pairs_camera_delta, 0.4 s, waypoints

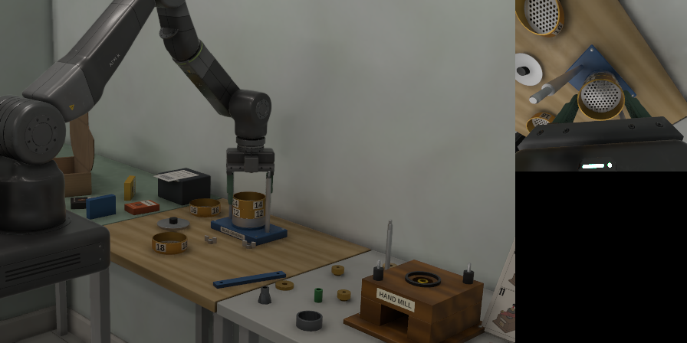R -20 66 2010, -2 97 25, 100 0 9, 79. Base. Camera 658, 3 -97 -25

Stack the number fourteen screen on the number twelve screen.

position x=+0 y=+2 z=+0 grip=+19 | base forward=+0 left=+0 turn_left=+0.0
